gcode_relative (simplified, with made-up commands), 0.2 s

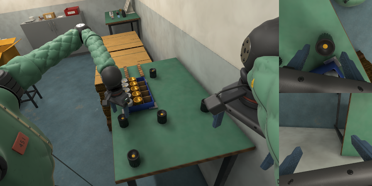R 654 -379 319, 0 0 -100, 0 100 0, 110. L 505 88 94, 0 0 -100, -49 87 0, 68. Base. Camera 395 -490 638, 29 74 -61, 89 -44 -12

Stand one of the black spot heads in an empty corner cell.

T1 G91 G1 X-0.3 Y-0.4 Z0.1
T2 G91 G1 X-0.4 Y-0.6 Z-0.7
